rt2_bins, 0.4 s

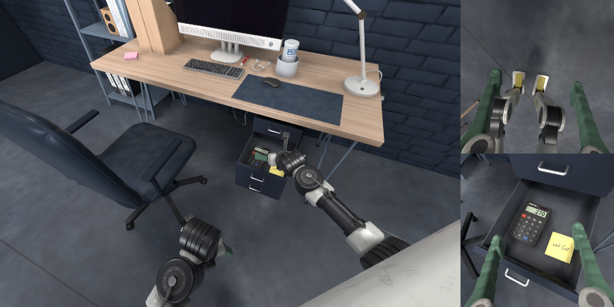R 673 -413 249, 68 -18 -71, -26 -97 0, 124. L 355 -12 258, 0 0 -100, 0 -100 0, 124. Camera 215 -28 963, 58 -23 -78, -36 -93 0

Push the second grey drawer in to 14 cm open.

0 73 184 127 128 128 128 0 128 128 128 128 128 128 0
